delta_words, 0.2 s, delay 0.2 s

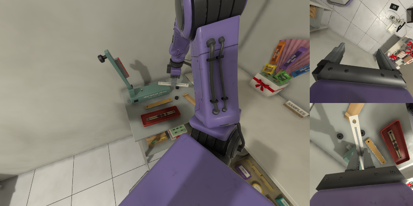R 111 455 506, 1 100 -1, -12 0 -99, 17. L -573 281 -69, 0 100 0, -71 0 -71, 94. Head -45 52. Camera 582, 0 79 61, 100 0 0

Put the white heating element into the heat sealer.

R left 110 down 5 away 25 ccw 25 tipleft 1 close 8 L right 0 tipaway 0 E501500
